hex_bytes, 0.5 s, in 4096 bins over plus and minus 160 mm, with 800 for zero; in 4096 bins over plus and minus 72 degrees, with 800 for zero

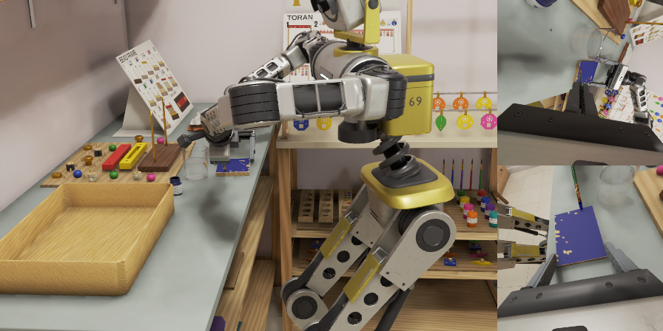R -63 574 1851, -3 67 -74, -100 0 3, 89. L -86 501 1650, 0 63 78, 2 -78 63, 5. Base. Camera 591, -1 31 95, 100 4 0

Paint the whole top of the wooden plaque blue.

80080080080080080048879586C805800800800FFF800800800
